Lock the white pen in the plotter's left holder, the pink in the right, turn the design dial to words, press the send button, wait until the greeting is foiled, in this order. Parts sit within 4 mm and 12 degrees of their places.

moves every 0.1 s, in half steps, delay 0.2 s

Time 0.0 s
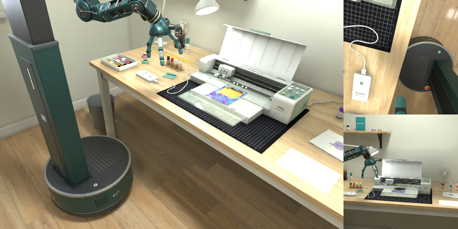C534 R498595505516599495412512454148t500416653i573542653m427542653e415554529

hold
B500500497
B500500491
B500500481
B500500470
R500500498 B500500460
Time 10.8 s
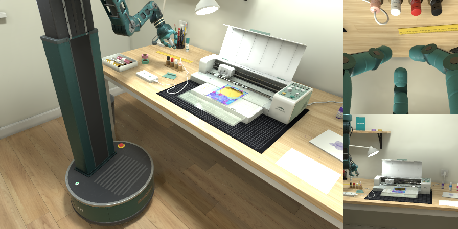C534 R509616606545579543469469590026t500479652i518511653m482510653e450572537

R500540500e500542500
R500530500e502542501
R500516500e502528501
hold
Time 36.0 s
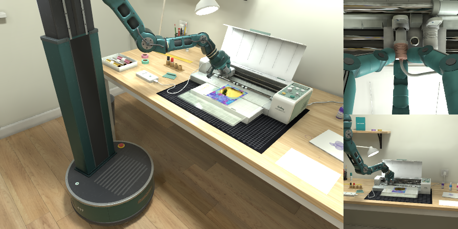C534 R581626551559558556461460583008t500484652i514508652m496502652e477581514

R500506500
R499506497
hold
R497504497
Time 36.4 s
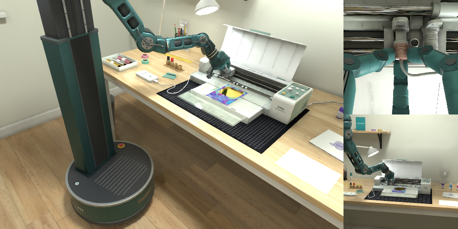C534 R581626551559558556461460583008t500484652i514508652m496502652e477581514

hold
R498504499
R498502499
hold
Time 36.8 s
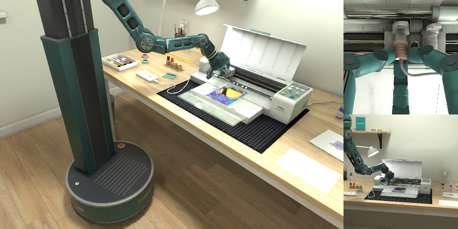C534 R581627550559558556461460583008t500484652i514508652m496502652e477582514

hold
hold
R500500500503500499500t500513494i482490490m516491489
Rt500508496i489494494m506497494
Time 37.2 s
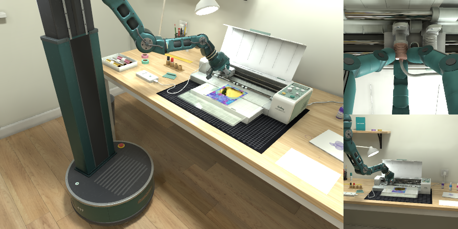C534 R580627550559558556461460583008t500484652i514508652m496502652e476582514

R500502500503500497500t500502499i496498499m495503499
R502504501505500493500t500501500i499500500m491505500
R502506501508500492500m491505501
R502506501508500492500i498499500m492504501
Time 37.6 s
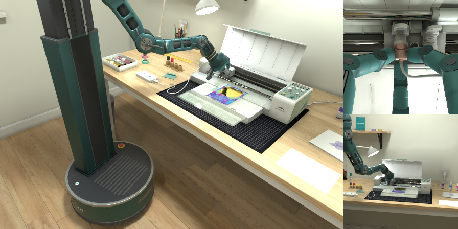C534 R580628550560556557460459582012t500483652i515509653m493504651e476582514

R500508500507500494500t500502500m496502501
R500508500504500495500i497498499m500500501
R500508500503500497500t500503499i496498498m501499500
R500506500t500500499i499499498m499501500
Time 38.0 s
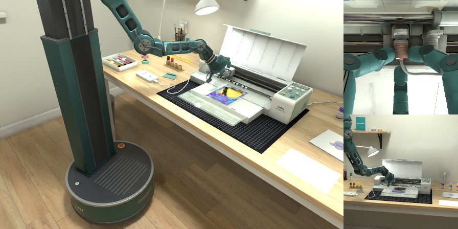C534 R581629550562550560458457580019t500483653i516509654m485509652e474583513

Rt500498499i500500498m497502500
R499500497t500497499i501500499
R495500496i501501499m498501500
R494500493
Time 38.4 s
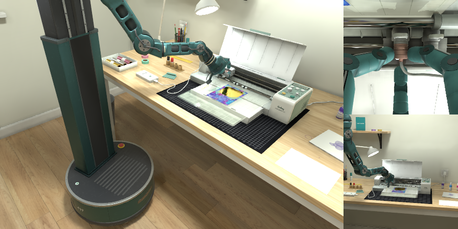C534 R581630551563549561457456579021t500481653i516509652m484510653e474583512

R494498493i501501500
R492498492
R483496484i501500501
R473498476t500502501i499500501m503498500
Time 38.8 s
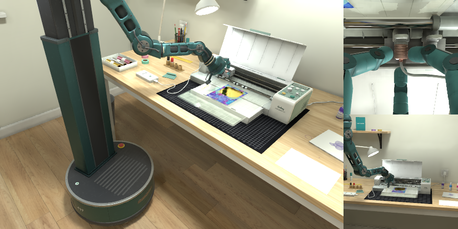C534 R580630549563549561458456579023t500480652i517510652m482510653e473584512

R471500472494500504500t500504500i497498500m505497499
R472504473488500512500t500505500i496498500m506497499
R480510481477500523500t500505500i496497500m505497500
R488518488470500531500t500505500i496498500m504498500
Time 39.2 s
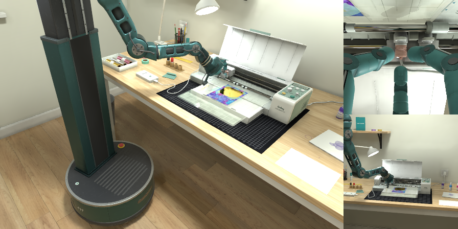C534 R574629544562552559459458581019t500483652i516509652m485509653e468586510

R493522495465500537500t500505500i496498500m504498500
R497522497461500540500t500505500i496497500m505497500
R500516500466500533500t500505500i496498500
R503512503476500525500t500505500i495497500m505497500
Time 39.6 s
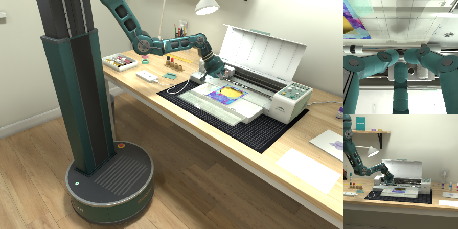C534 R571634541547577545468468589007t500489652i511507653m490506653e473583512

R508508508487500514500t500505500i495497500m504497500
R513502514i495497500
R517498516t500505497i494497496m507496496
R516498513t500506497i494497496m507496496
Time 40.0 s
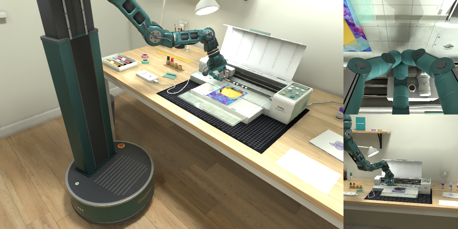C534 R572637542534589532472477593000t500492654i508505654m493504654e485575519

R512498512
Rt500507497i493496497m506497497
Rt500506497m506497497
Rm505497497
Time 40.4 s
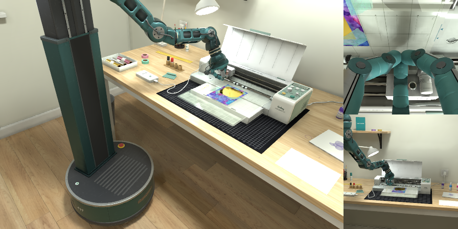C534 R574637544533589532472477593000t500492654i508504653m495503653e488572521

R503498503
R492494492
R483488480t500505497i494497496m504498497
R486470461t500499498i499499497m500500498
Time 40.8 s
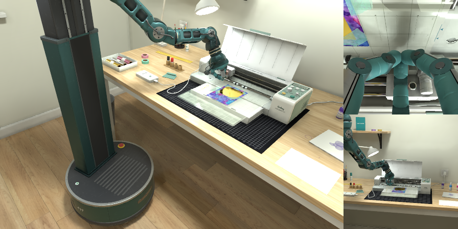C534 R574636544534589532472477593000t500492654i507504654m494503653e488572521

R501446452t500489499i507504499m491505499
R514426443500502500500t500484500i513507500m486508500
R518420432497504501500t500486500m486508500
R514430417490506502500i508505500m491505500
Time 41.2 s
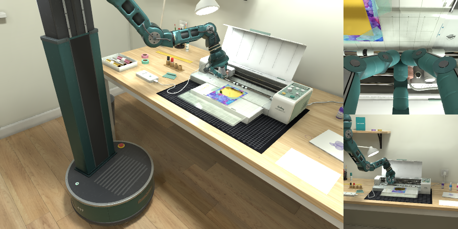C534 R572628536534588532472477593008t500486652i510506652m490506652e484576516

R505448402484510506500
R494464387482514507500m499500500
R487474377477518508500
R484482374475520509500t500501500
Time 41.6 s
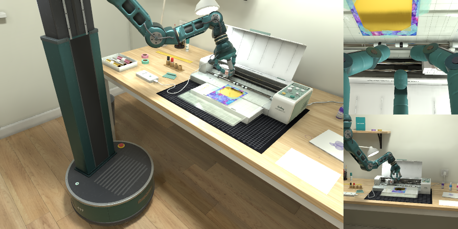C534 R575615517533592523478484596031t500476652i520511652m479512652e488574511

R488482375475520509500m501499500
R488484386477516508500
R489488404482514507500
R491490429485512504500
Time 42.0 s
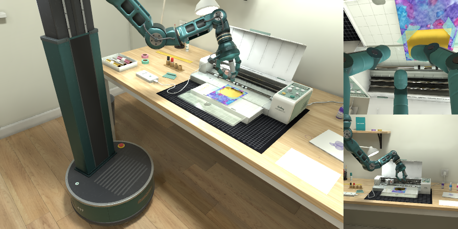C534 R571611489529596502492500600031t500476652i520512652m479512652e489573504

R494492452490508502500
R497496477495504502500
R501500494
hold
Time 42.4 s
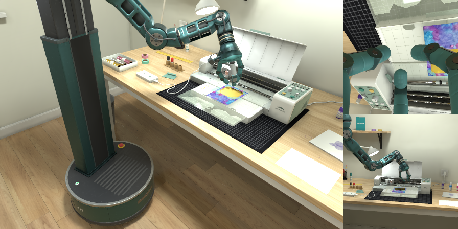C534 R570609475526596492499509600030t500477652i520512652m480512652e491572500

hold
hold
hold
B503500502
B512500507
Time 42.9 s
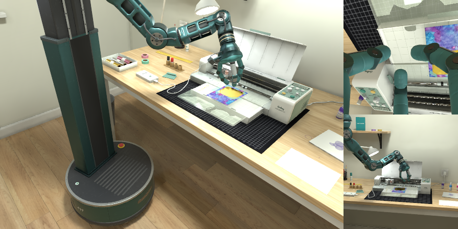C534 R570609475525596491500509600030t500477652i520512652m480512652e491572500

B525500515
R506504496500500500500 B539501527
R508506497 B550502537
B558503541
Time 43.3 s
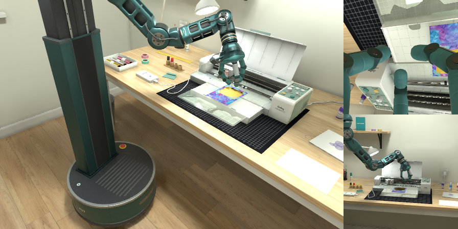C534 R573608473526596491500509600030t500477652i520512652m480512652e495572497

B562504542
R501500503 B563504541
B561504537
B556504533
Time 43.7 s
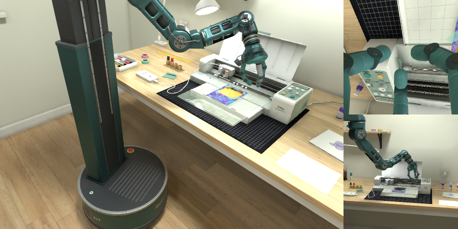C534 R598609476526596494490509599030t500477652i520512652m480512652e517572494

B548504528
B537503520
B523503510
R493494500 B510502502
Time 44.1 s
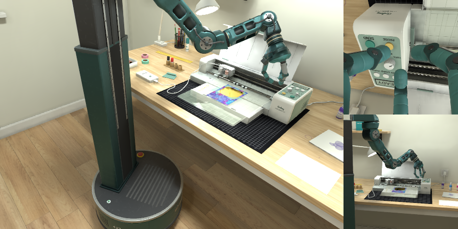C534 R622609483527596496480509598030t500477652i520512652m480512652e539572492

hold
hold
hold
hold
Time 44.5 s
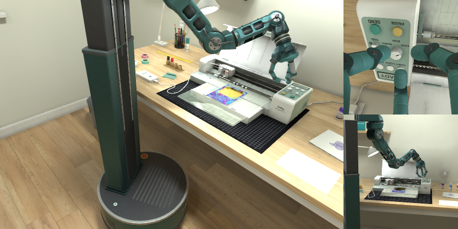C534 R627609484527596497478509597030t500477652i520512652m480512652e545572492

hold
hold
hold
R498498499
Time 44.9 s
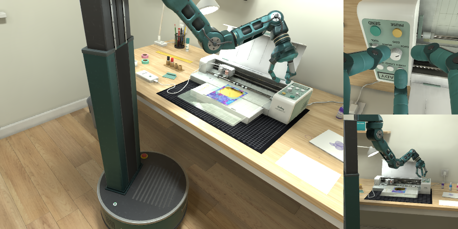C534 R627609484527596497478509597030t500477652i520512652m480512652e545572491

hold
hold
R515510503499500504500t500501499i498499499m502499499 B500500500
R527518507499500509500t500505499i494496498m506497498
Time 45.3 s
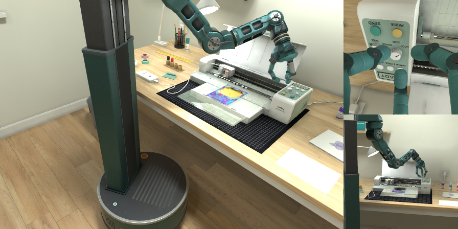C534 R627609484527596497478509597030t500477652i520512652m480512652e545572491

R536524508499500512500t500501500i499499500m501499500
R540526509499502512500t500503499i496498498m504498498
R536526508499502512500t500498501i503502501m497502501
R527526507499500509500t500498501
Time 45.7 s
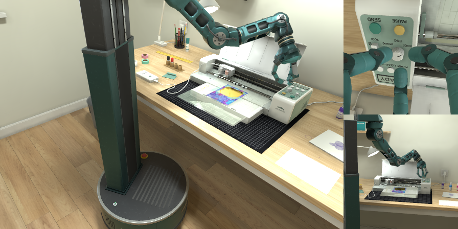C534 R632612485522598496478509597023t500480651i517510651m483510651e551566493

R515526503i503502502m497502502
R504524501t500502500i500500501m500500501
R500518500500500500500t500505500i497498500m503498500
Ri496498500m504498500
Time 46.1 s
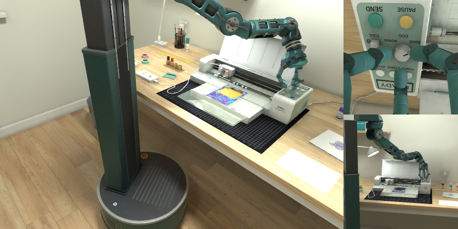C534 R638618486515599495478508597028t500478652i519511652m481511652e560554494

R500502500t500504500i496498500m504498500
Rt500504500i496498500m504498500
R500502500500498500500t500504500i498499500m504498500
R500502500500492500500t500499500i501500500m504498500
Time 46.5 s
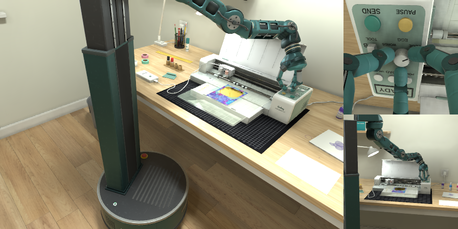C534 R638620486515599495478508597020t500483652i516509652m484509652e561553494

R500502500502478501500t500503498i495497498m504498498
R498502499502462501500t500509495i487493493m510494493
R500502497500442500500t500515492i481489489m516491489
R500500497500426500500t500514493i483490490m516491490
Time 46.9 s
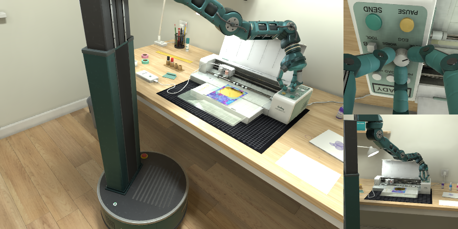C534 R638620486515599497471508595017t500483653i516509653m486508653e559556494

R500500497500416500500t500515493i482489489m517490490
R500500497501412498500
R500498497500418497500
R500500497500428497500
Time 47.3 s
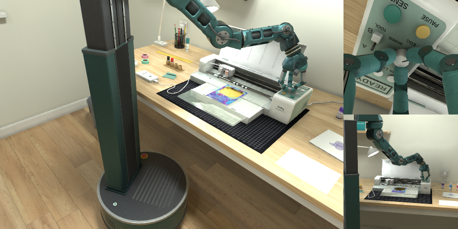C534 R638620486514599505428507569014t500485651i514508652m487507651e551567488

R501500498500448500500
R501498498500466500500t500511495i486492493m513492493
R501498498500482500500t500504499i495497498m504497498
Rt500499500i501500500m499500500
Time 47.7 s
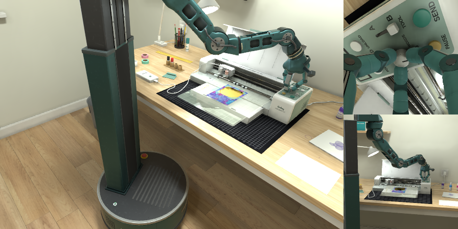C534 R638620486511599511404508525014t500485652i514508652m487507652e548570483

R498498499502506501500t500499500
R500498500502516501500t500498499i501501499m499501499
R500500500500538500500t500498499i502501499m499501499
R499500502500564500500t500496500i504502500m497502500
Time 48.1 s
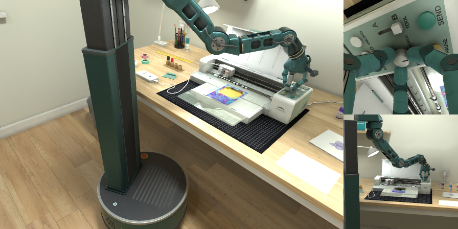C534 R638620486510599512402508519018t500483652i516509652m485508652e549570482

R498500503500588500500t500497500i503501500m497502500
R499500504500600500500t500497500
R502498504498600499500t500498500i501500500m498501500
R502498501497590500500t500502501i499499501m501499501
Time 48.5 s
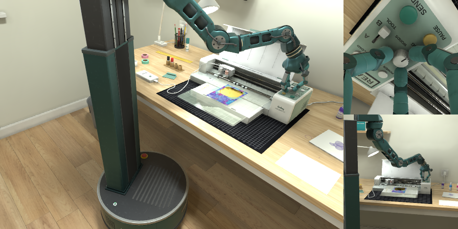C534 R637620486514599507419507558024t500480652i518511652m483510652e550568486

R502500501497566500500t500504501i497498501m503498501
R502500501500542500500
R500500500500522500500t500505500i495497500m505497500
Rt500506500i495497500m505497500
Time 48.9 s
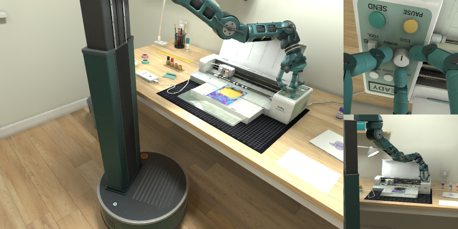C534 R638620486515599497469508595024t500480653i518510653m482510653e559556493

R499500502500498500500t500506500i499500500m505497500
R500502500500492500500t500503498i495497497m505497497
R500502500500478500500t500509495i487493493m512493493
R498502499502460501500t500513492i481489489m517490489
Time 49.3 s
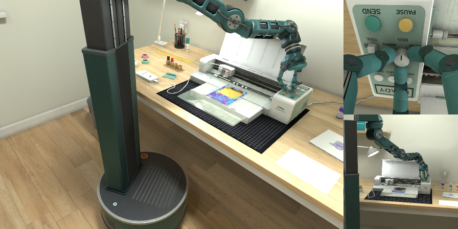C534 R638620486515599495478508597017t500485654i516509654m486508654e561552494

R498500499502440501500t500511494i485492492m514492492
R498500499500426500500t500511494m515492491
R498500499501416498500t500513494i484491491m516491490
R500500497501412498500t500514493i482489489m518490489
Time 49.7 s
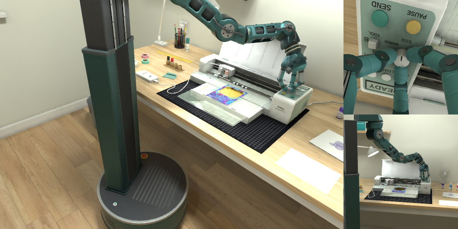C534 R638620486515599500452507587014t500485652i514508652m487508653e555562491

R500500497500418500500t500515492i481489488m519489488
R501500498498428499500
R501500498501448498500
R500500497501466498500t500511495i486492492m514492492
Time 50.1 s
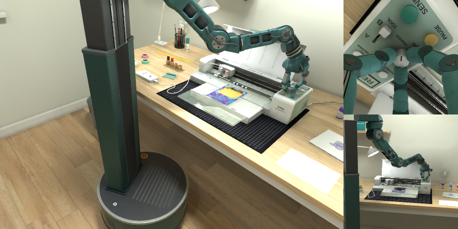C534 R638620486512599509411507544014t500485652i514508652m487508652e549569485

R500498500t500504499i495497498m505497498
R500498500500494500500t500499500i501500500m499500500
R500498500t500499500
Rt500498499i501501499m499501499
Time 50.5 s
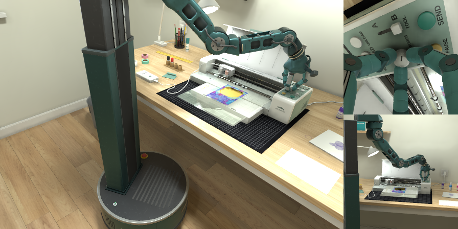C534 R638620486510599512402508518015t500485652i515508652m487508653e549570482

Rt500498499i502501499m498501499
Rt500495500i505503500m495503500
Rt500495500i504502500
Ri502501500
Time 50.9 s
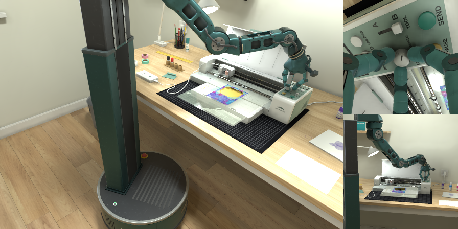C534 R638620486510599512402508517020t500482652i517510652m484509652e549570482

hold
R501500498
hold
hold
hold
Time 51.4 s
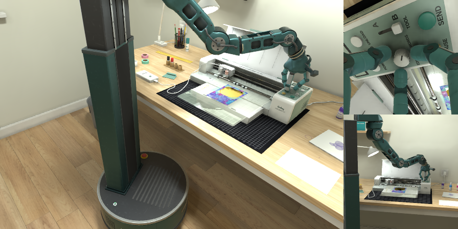C534 R638620486510599512402508517029t500478652i520511652m480511653e549569482

R500484500t500504500i496498500m505497499
R498472499500502500500
R499468494501508496500t500504500
R498472489500516493500t500504500i496498500m504498500
